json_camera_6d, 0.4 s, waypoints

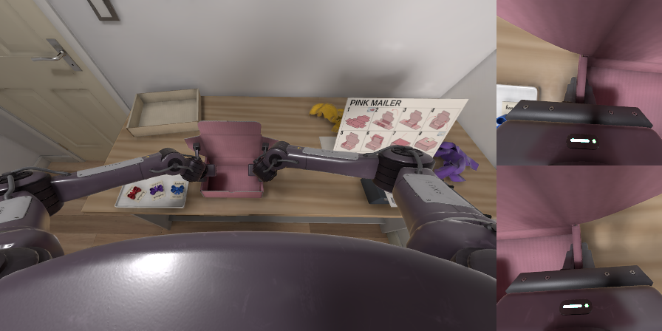R 56 22 775, 1 4 100, 100 0 -1, 9. L -182 23 775, 1 5 100, 100 1 -1, 9. Base. Head 0 60. Camera 1552, 0 -50 -87
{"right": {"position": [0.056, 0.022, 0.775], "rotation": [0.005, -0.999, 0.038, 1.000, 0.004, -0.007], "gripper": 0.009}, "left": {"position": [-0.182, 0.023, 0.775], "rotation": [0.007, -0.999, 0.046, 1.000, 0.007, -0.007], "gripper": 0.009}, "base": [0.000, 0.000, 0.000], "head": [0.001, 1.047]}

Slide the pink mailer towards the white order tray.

{"right": {"position": [0.057, 0.024, 0.776], "rotation": [-0.007, -0.999, 0.032, 1.000, -0.007, -0.006], "gripper": 0.000}, "left": {"position": [-0.181, 0.025, 0.776], "rotation": [0.008, -0.999, 0.042, 1.000, 0.008, -0.008], "gripper": 0.000}, "base": [-0.001, -0.001, -0.001], "head": [0.001, 1.046]}
